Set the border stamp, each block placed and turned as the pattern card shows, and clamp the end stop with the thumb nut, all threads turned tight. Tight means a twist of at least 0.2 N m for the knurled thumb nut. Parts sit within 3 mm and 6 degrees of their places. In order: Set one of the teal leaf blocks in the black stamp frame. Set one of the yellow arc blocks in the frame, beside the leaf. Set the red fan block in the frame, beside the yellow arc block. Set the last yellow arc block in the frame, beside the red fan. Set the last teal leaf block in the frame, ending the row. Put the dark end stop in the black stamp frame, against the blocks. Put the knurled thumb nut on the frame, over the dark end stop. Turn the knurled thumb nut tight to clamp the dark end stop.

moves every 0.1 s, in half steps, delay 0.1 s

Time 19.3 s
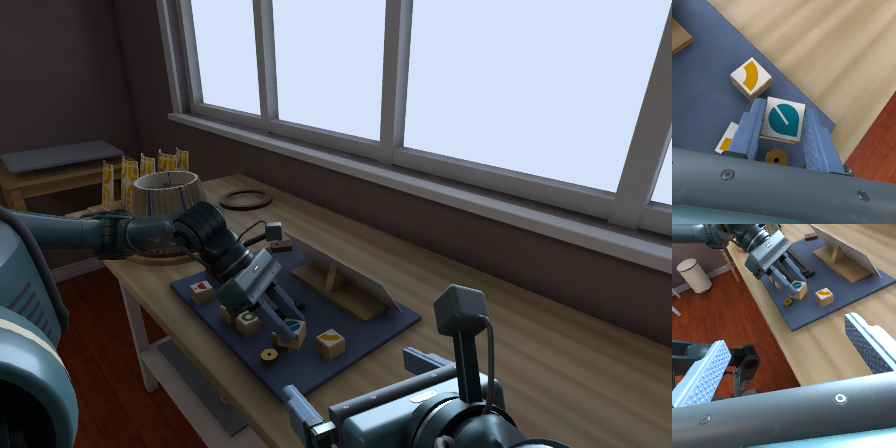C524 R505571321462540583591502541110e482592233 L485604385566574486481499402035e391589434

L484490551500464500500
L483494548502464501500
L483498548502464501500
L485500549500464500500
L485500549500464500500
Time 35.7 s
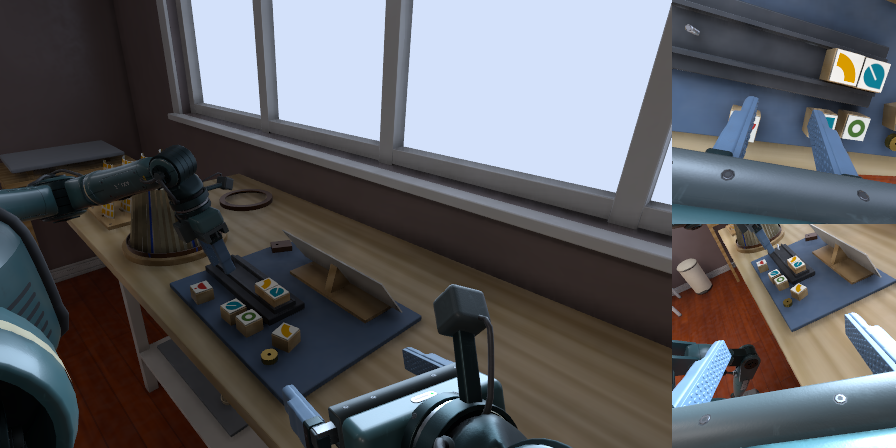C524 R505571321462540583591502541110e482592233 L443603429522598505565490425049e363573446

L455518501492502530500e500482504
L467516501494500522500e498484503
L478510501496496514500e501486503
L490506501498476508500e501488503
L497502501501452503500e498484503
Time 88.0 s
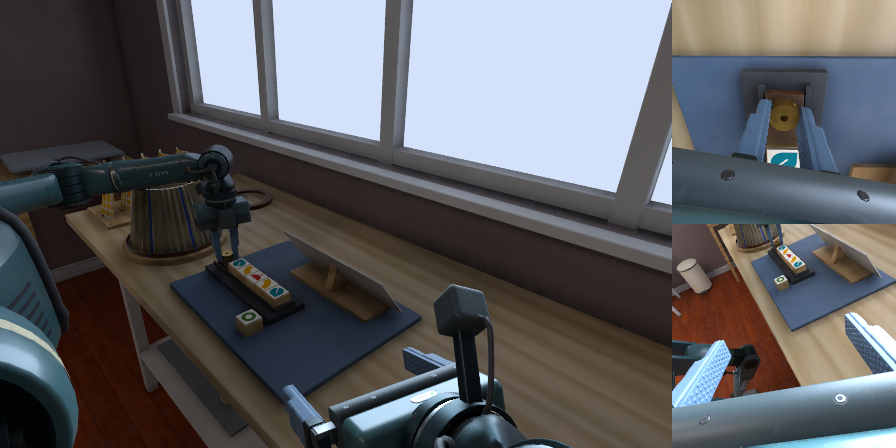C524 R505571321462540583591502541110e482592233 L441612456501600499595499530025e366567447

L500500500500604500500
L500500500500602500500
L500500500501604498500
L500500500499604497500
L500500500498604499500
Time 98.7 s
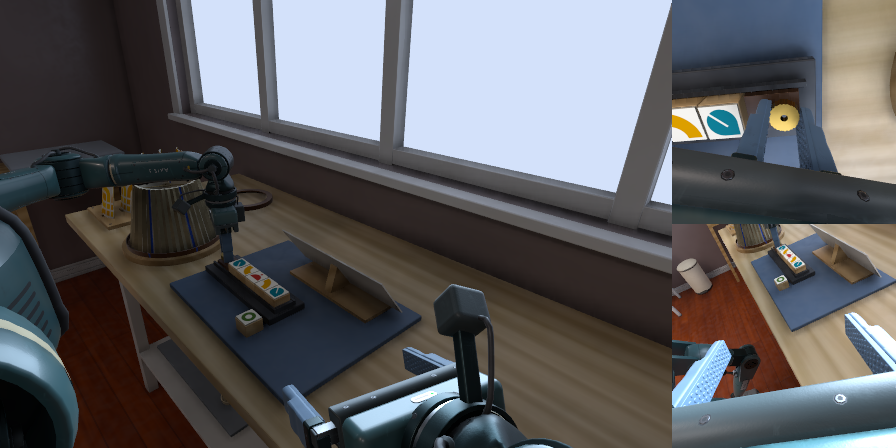C524 R505571321462540583591502541110e482592233 L441613456501600499462501592026e366563448

hold
hold
L500500500500484500500
L500500500500458500500
L500500500500430500500e502494501
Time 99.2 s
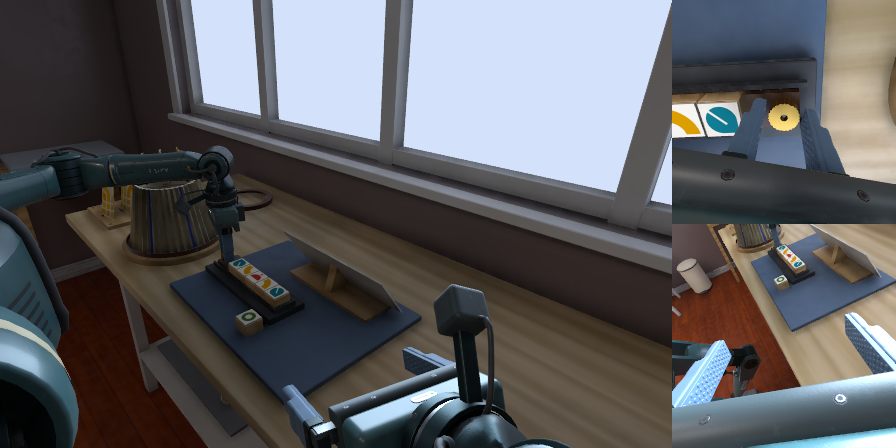C524 R505571321462540583591502541110e482592233 L441613456501600499449501586034e366563448

L500500500500410500500
L500500500500400500500
L500500500500396500500
L500500500499396502500
L500500500499396502500
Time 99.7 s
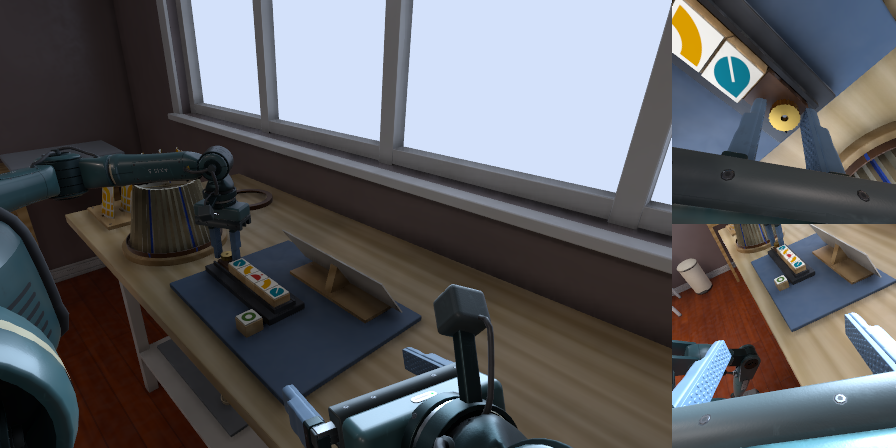C524 R505571321462540583591502541110e482592233 L441613456501600499402502521034e366563448

L500500500500396500500
L500500500500396500500
L500500500500396500500
L500500500500396500500
L501500498500398500500
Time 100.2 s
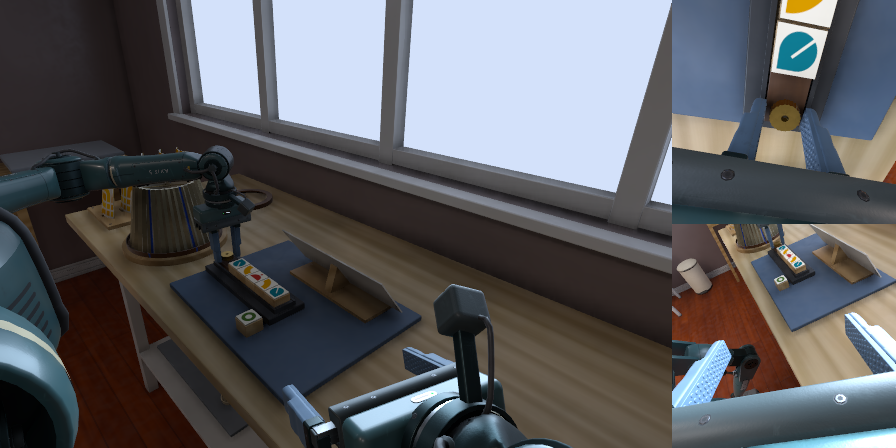C524 R505571321462540583591502541110e482592233 L441613456501600499428500431034e366564447

L500500500500396500500
L500500500499396502500
L500500500499396502500e500496500
L500500500500396500500
L500500500502396501500
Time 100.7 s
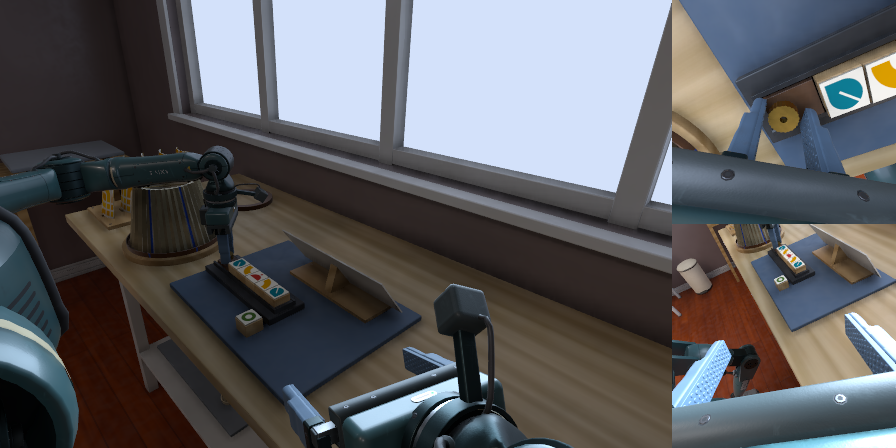C524 R505571321462540583591502541110e482592233 L441613456501600499516498401034e366565447

L500502500499394502500
L500500500500396500500
L500500500500396500500
L500500500499396502500
L500500500499396502500
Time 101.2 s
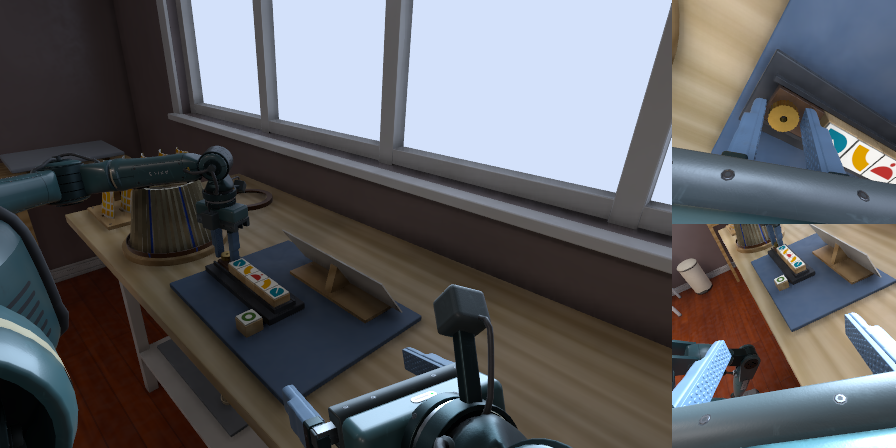C524 R505571321462540583591502541110e482592233 L441613456501600499595498468034e366566447

L500500500502396501500
L500500500502396501500
L500500500500396500500
L500500500500396500500
L500500500499398502500e500500500
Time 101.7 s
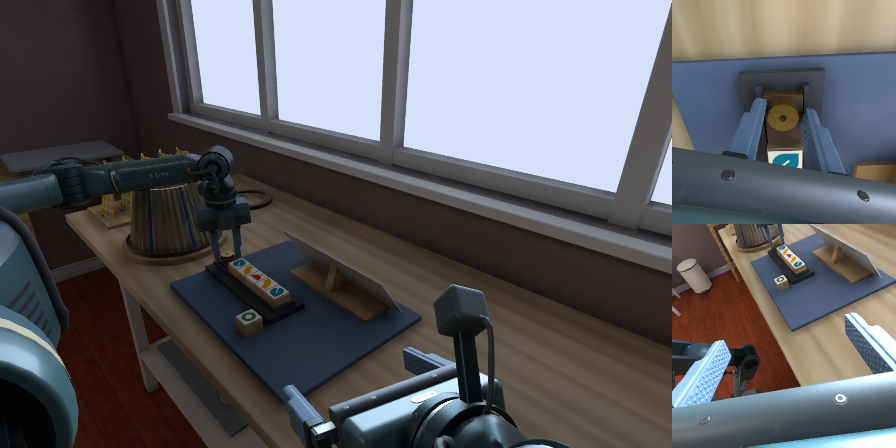C524 R505571321462540583591502541110e482592233 L441613456501600500580499560034e366568447

L500500500499406502500
L500500500500418500500
L500500500500442500500
L500500500500474500500
L500500500
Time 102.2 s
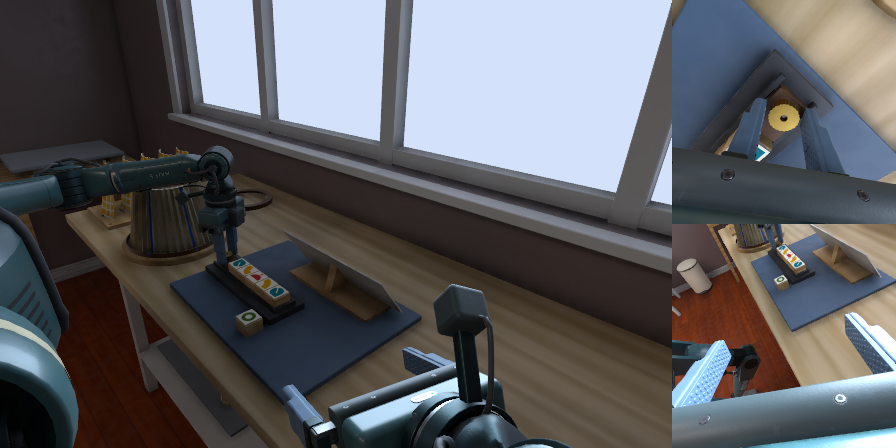C524 R505571321462540583591502541110e482592233 L441613456501600499530500596034e366568447

hold
hold
L500500500500500500466
hold
hold
hold
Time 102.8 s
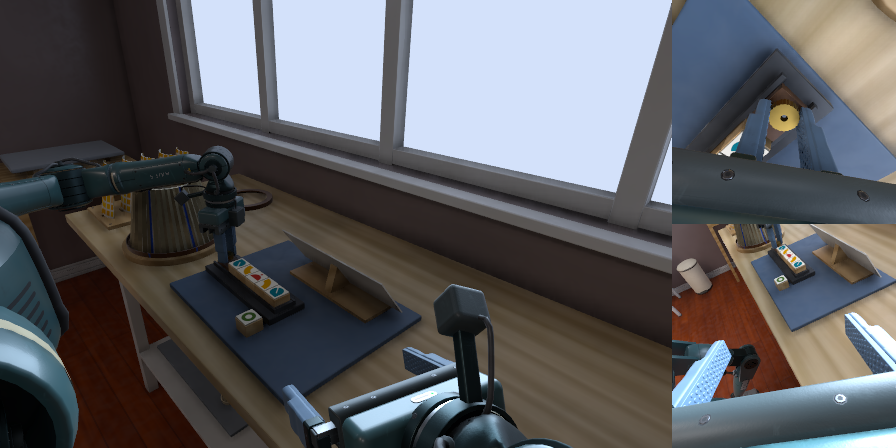C524 R505571321462540583591502541110e482592233 L441613456501600499530501596026e366568447

L500500500500516500500
L500500500500544500500
L500500500500570500500
L500500500500590500500
L500500500501600498500
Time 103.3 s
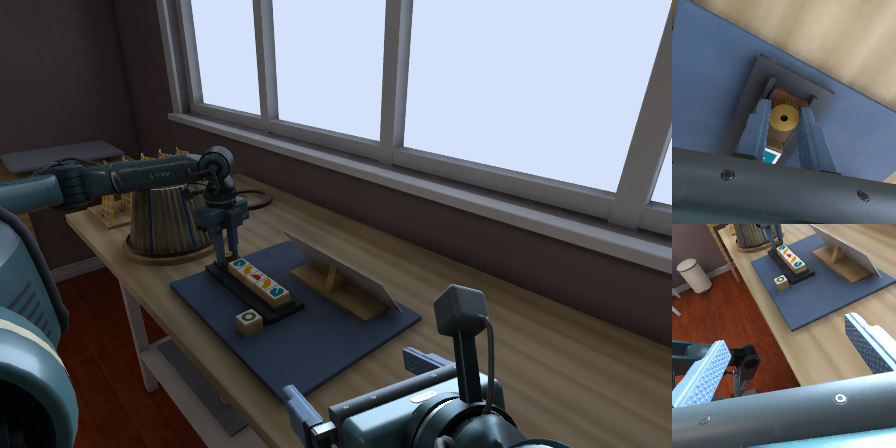C524 R505571321462540583591502541110e482592233 L441613456501600499563500577026e366568447

L500500500499602497500
L500500500498604499500
L500500500501604498500
L500500500501604498500
L500500500501604498500
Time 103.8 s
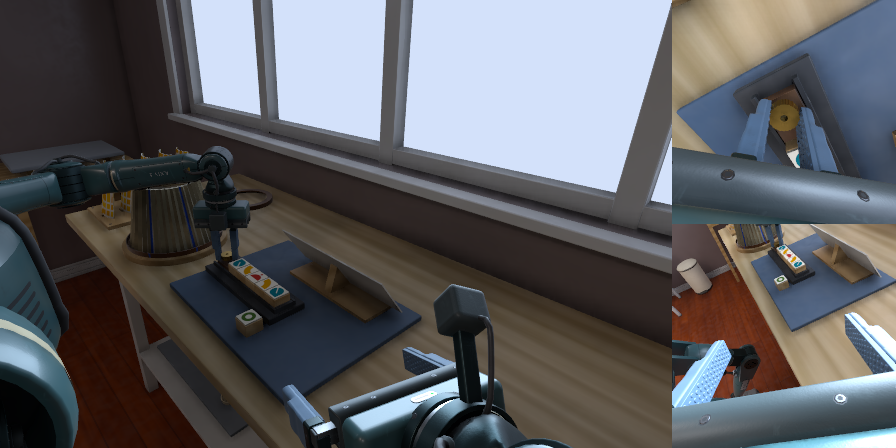C524 R505571321462540583591502541110e482592233 L441613456501600499598499482026e366567447

L500500500500604500500
L500500500498604499500
L500500500498604499500
L500500500499604497500
L500500500499606497500
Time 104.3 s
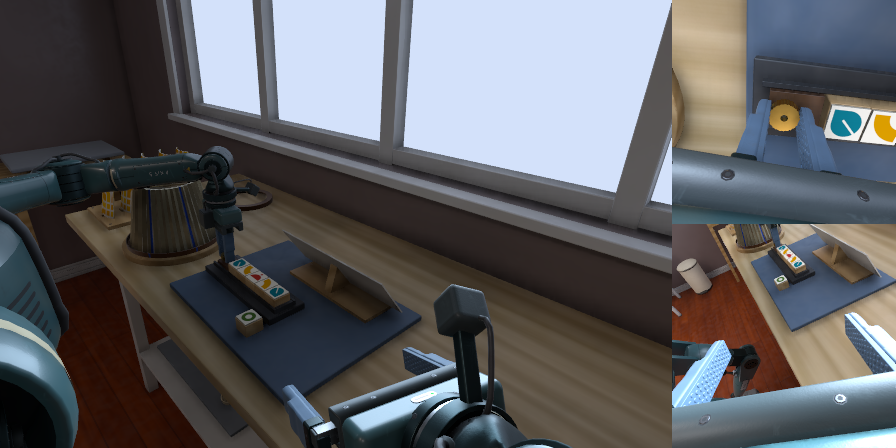C524 R505571321462540583591502541110e482592233 L441613456501600499540499408026e366566447

L500500500498604499500
L500500500500604500500
L500500500500604500500e499488502
L500500500500604500500
L500500500500604500500
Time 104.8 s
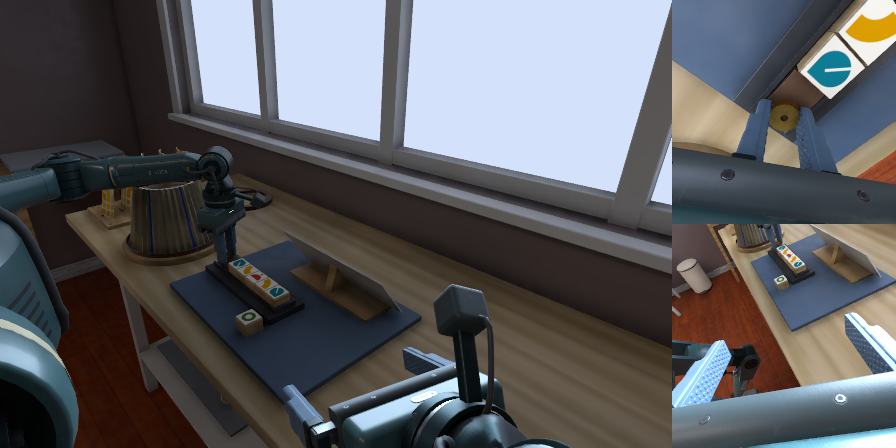C524 R505571321462540583591502541110e482592233 L441613456501600499455500411026e366564447

L500500500500604500500
L500500500498606499500
L500500500498606499500
L500500500500604500500
L500500500501604498500
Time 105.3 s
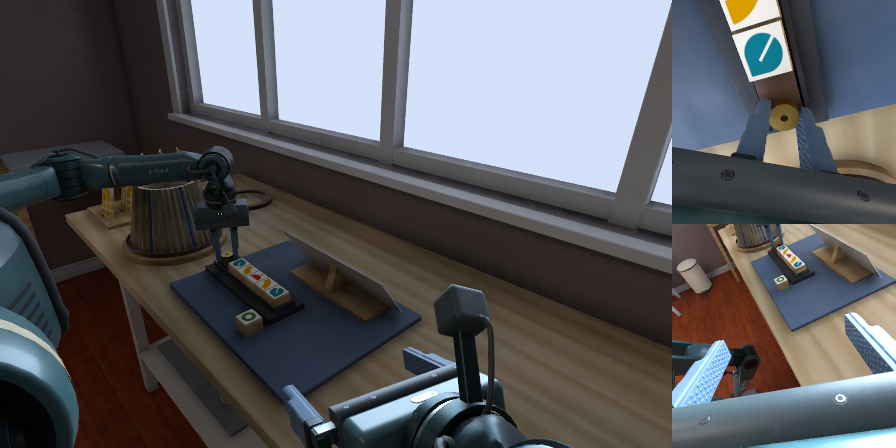C524 R505571321462540583591502541110e482592233 L441613456501600499400501497026e366563448

L500500500501604498500
L500500500500604500500
L500500500498604499500
L500500500498596499500
L500500500500582500500
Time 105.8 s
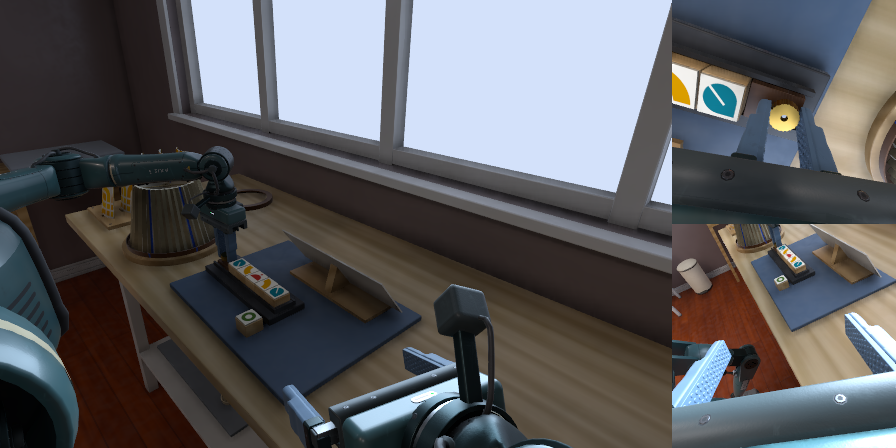C524 R505571321462540583591502541110e482592233 L441613456501600499440501580026e366563448

L500500500500556500500
L500500500500526500500
hold
hold
L500500500500500500510
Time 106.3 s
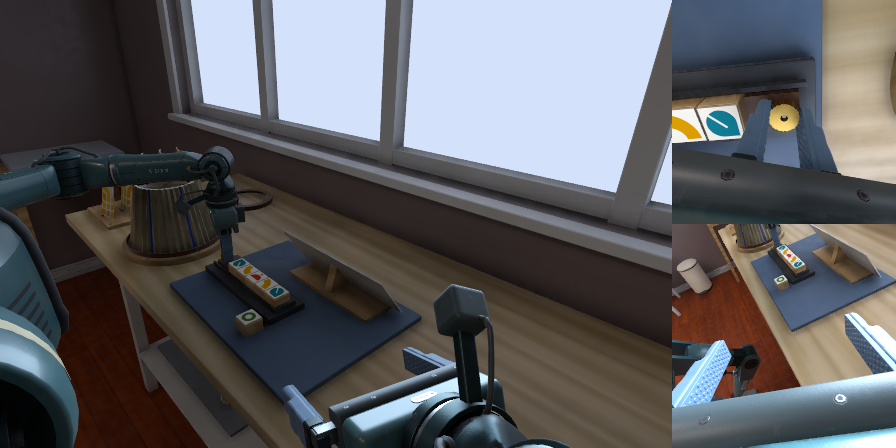C524 R505571321462540583591502541110e482592233 L441613456501600499462501593026e366562448

L500500500500500500508
hold
hold
L500500500500494500500
L500500500500470500500
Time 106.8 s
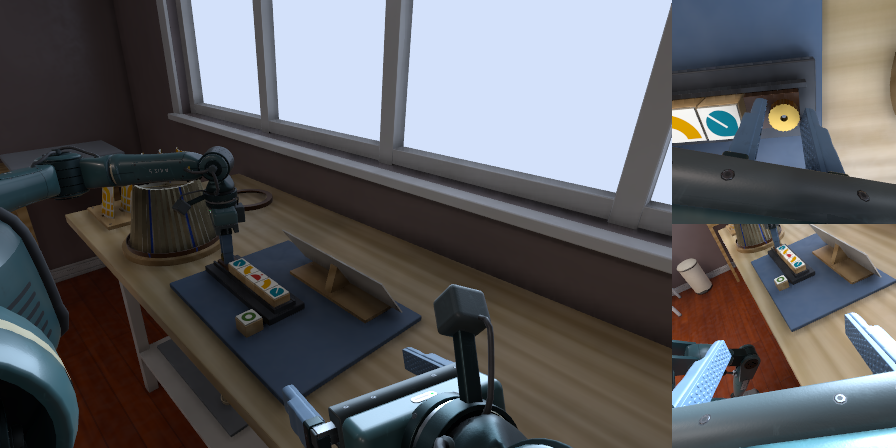C524 R505571321462540583591502541110e482592233 L441613456501600499461501592034e366562448

L500498500500442500500
L500498500500418500500
L500500500500402500500
L500500500500394500500e500500500
L500500500500392500500
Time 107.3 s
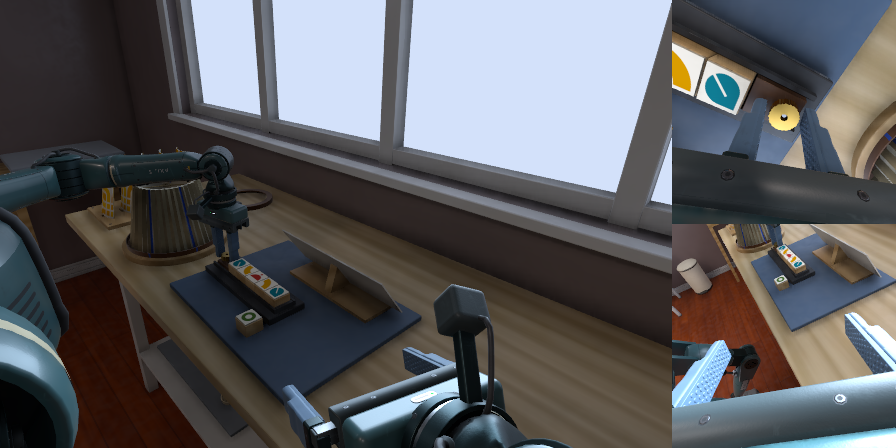C524 R505571321462540583591502541110e482592233 L441613456501600499408501538034e366563448

L500500500500392500500
L500500500500394500500
L500500500500394500500
L501500498500394500500
L500500500500392500500e500500500
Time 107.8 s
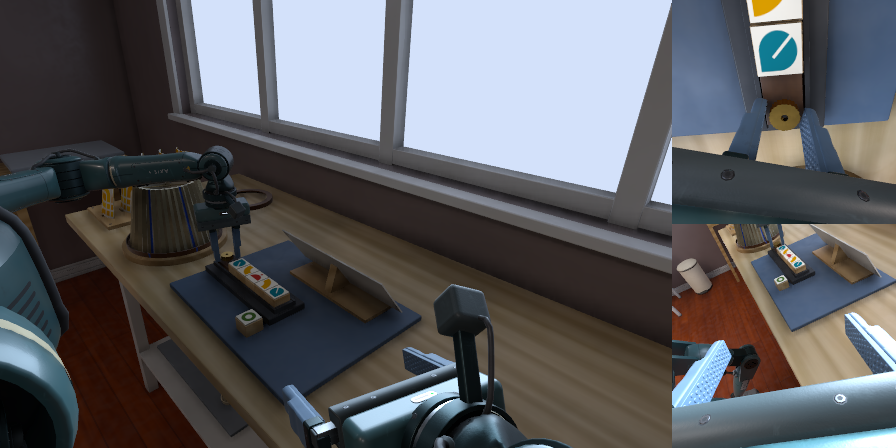C524 R505571321462540583591502541110e482592233 L441613456501600499418501443034e366564447

L500500500500392500500
L500500500500394500500
L500502500499394502500
L500500500499394502500
L500500500500392500500
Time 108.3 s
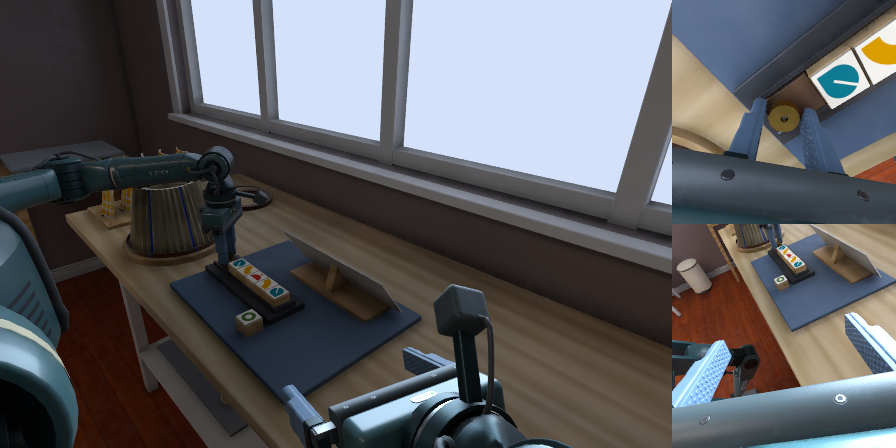C524 R505571321462540583591502541110e482592233 L441613456501600499504499400034e366565447

L500500500500394500500
L500500500500394500500e502496501
L500500500500392500500
L500500500499392502500
L500500500499392502500
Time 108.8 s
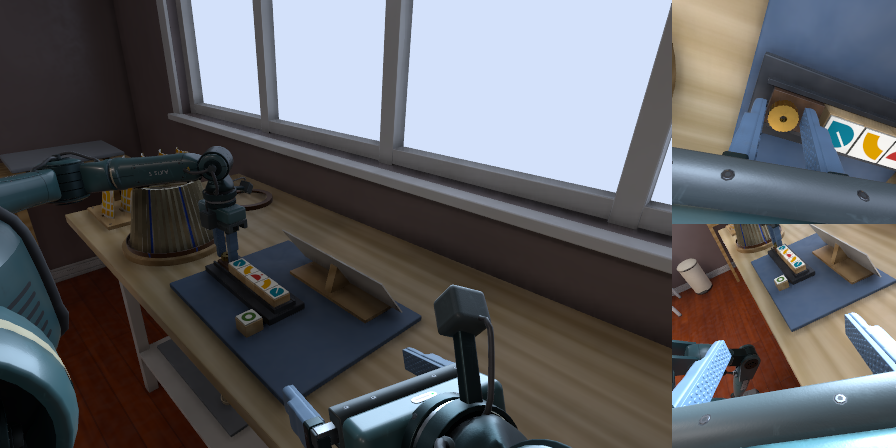C524 R505571321462540583591502541110e482592233 L441613456502600499587498451034e366566447

L500500500500396500500
L500500500500408500500
L500500500499428502500
L500500500499458502500
hold
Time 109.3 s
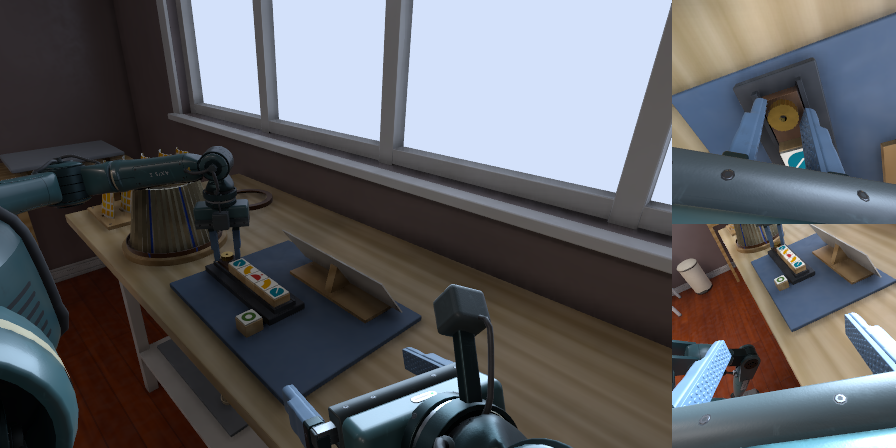C524 R505571321462540583591502541110e482592233 L441613456501600499598499519034e366567447

hold
hold
L500500500502500501466
hold
hold
hold
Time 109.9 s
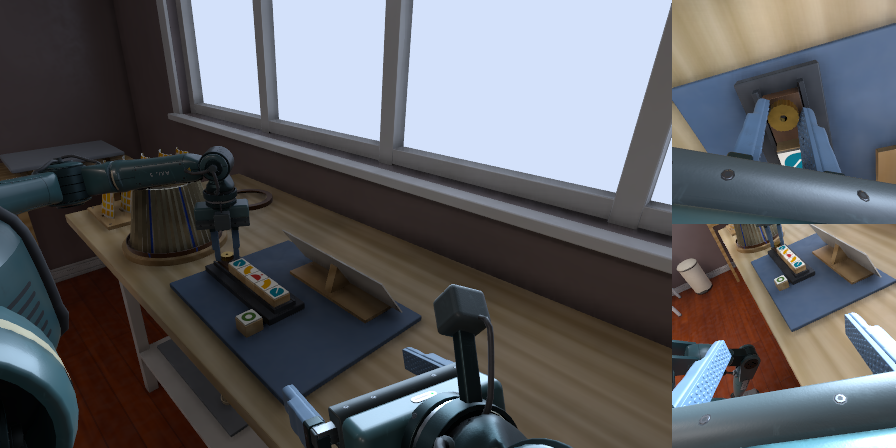C524 R505571321462540583591502541110e482592233 L441613456501600499598500522025e366567447

hold
hold
L502500501499516497500
L502500501499546497500
L502500501501574498500
L502500501501594498500
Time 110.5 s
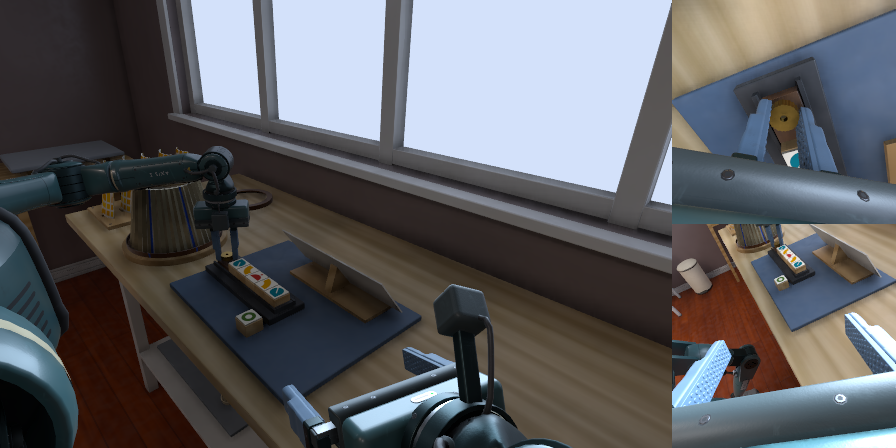C524 R505571321462540583591502541110e482592233 L441613456501600499600499499025e366566447

L502500501501606498500
L502500501499610497500
L502500501499610497500
L502500501499610497500
L502500501499610497500
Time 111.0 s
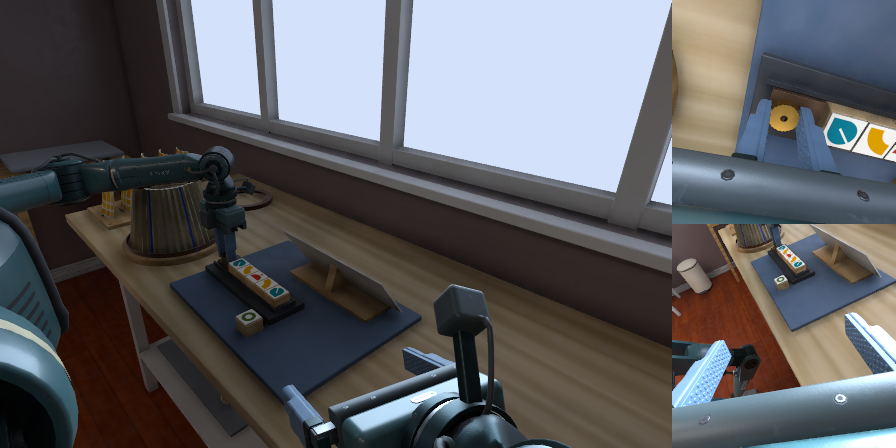C524 R505571321462540583591502541110e482592233 L441613456501600499562499422025e366566447

L503500499499610497500
L503500499499610497500
L503500499499610497500
L500500500498610499500
L500500500498610499500
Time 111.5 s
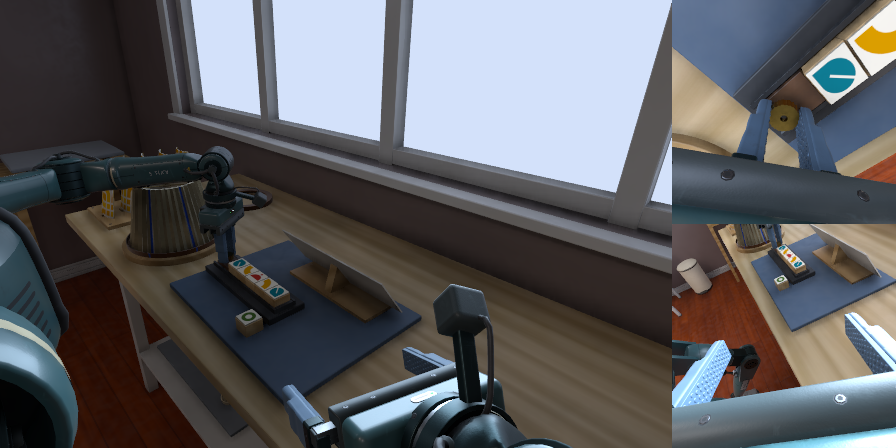C524 R505571321462540583591502541110e482592233 L441613456501600500465500406025e366565447

L501500498498610499500
L501500498498610499500
L501500498498610499500e499488502
L500500500500612500500
L500500500500606500500
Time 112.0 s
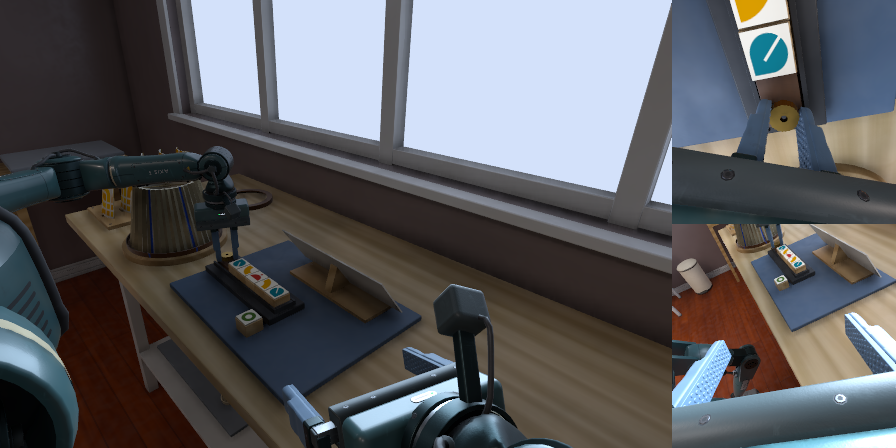C524 R505571321462540583591502541110e482592233 L441613456501600499400501490026e366563448

L500500500500590500500
L500500500500562500500
L502500501500530500500
hold
hold
